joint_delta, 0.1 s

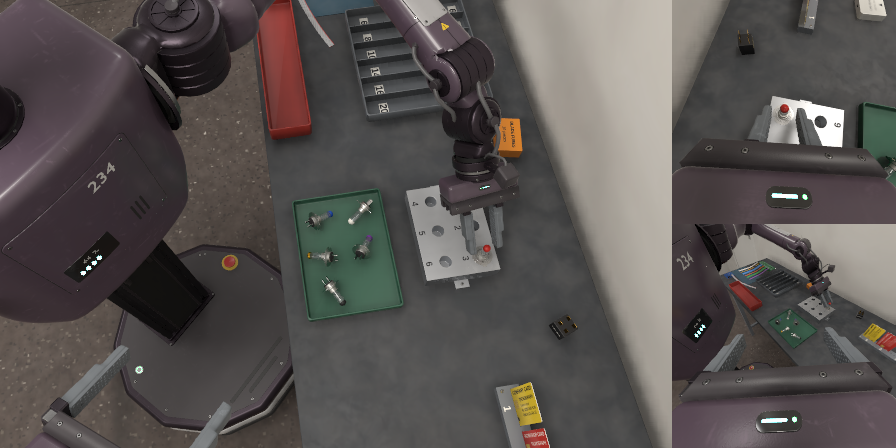R joints 46 73 -16 134 -58 48 -104, 325 -85 347, -13 88 -45, 99 16 2, 110. L joints 87 93 -107 110 -31 10 -112, 492 359 63, 53 -41 -74, -62 -79 0, 34. Torso joints 728. Camera 503 -32 892, -25 31 -92, 81 59 -2

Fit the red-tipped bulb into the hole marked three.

R499500500500500500500500 L543551512526440519490536
